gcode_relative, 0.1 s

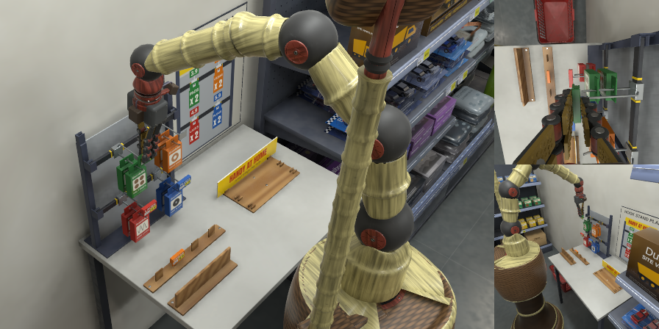R 585 296 402, 8 4 -100, 94 32 9, 10. Camera -554 788 1447, 61 -44 -66, -54 -84 6

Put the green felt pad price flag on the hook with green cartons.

G91 G1 X0.1 Y0.2 Z-2.6 A0.0 B0.0 C0.0 S8.3
